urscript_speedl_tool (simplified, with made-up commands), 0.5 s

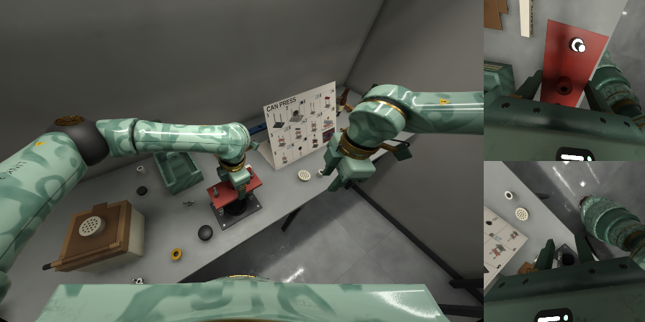R 237 380 238, 0 100 -1, -1 -1 -100, 39. L -24 480 278, 1 100 0, 50 0 -86, 80. Base. Head 0 52. Camera 1429, 0 78 62, 100 0 0

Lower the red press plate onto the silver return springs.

right: speedl(in_tool([0.000, 0.000, 0.000, 0.00, 0.00, 0.00]), a=5)
right: rq_move(164)
left: speedl(in_tool([0.000, 0.001, 0.014, 0.00, 0.00, 0.00]), a=5)
left: rq_move(94)
set_base([0.000, 0.000, 0.000])
set_head([0.00, 0.00])
